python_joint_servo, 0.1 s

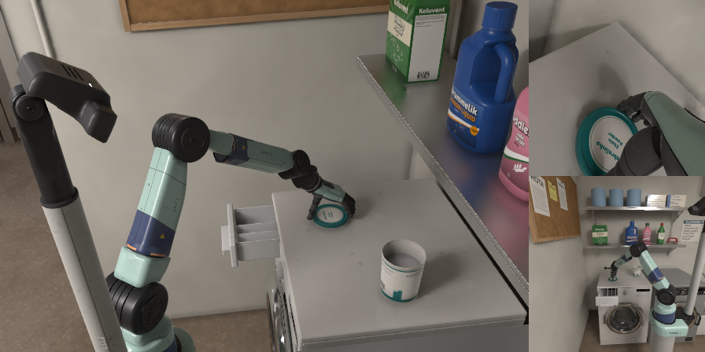R joints 37 38 -18 87 -24 26 54, 401 -531 870, 0 -3 -100, 10 -99 3, 96, tips 15 -18 121, 21 106 124, 4 107 125, -12 101 122, -27 97 106. Camera -776 -255 1801, 83 -6 -55, -10 -99 -5
arm.servo_j([0.647, 0.667, -0.316, 1.511, -0.414, 0.462, 0.950])
arm.gripper.move(0.096)
arm.move_thumb(0.015, -0.018, 0.121)
arm.move_index(0.021, 0.106, 0.124)
arm.move_middle(0.004, 0.107, 0.125)
arm.move_ring(-0.012, 0.101, 0.122)
arm.move_little(-0.027, 0.097, 0.106)

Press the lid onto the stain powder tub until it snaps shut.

arm.servo_j([0.688, 0.594, -0.304, 1.503, -0.394, 0.534, 0.897])
arm.move_thumb(0.015, -0.016, 0.122)
arm.move_middle(0.004, 0.106, 0.125)
arm.move_ring(-0.013, 0.102, 0.122)
arm.move_little(-0.027, 0.099, 0.105)
